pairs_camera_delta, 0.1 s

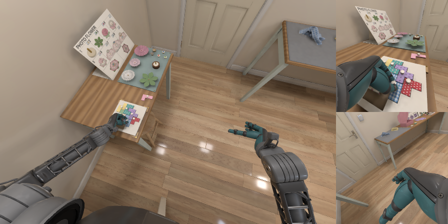R 323 70 545, -46 -25 86, 89 -20 41, 96, tips 15 -12 123, 21 106 124, 4 106 125, -13 107 122. L -279 54 807, 47 14 87, 39 86 -34, 4, tips 16 -34 125, 15 -60 126, 7 -44 68, -10 -41 61. Base. Camera 1576, 0 -39 -92

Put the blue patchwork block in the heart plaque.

R: position x=+0 y=+0 z=+0 | L: position x=+1 y=+0 z=-1 rotation rx=+0.1 ry=+0.0 rz=+0.0 grip=+5 thumb thumb_x=+0 thumb_y=+4 thumb_z=+0 index index_x=+0 index_y=-4 index_z=+0 middle middle_x=+0 middle_y=+0 middle_z=+0 ring ring_x=+0 ring_y=+0 ring_z=+0
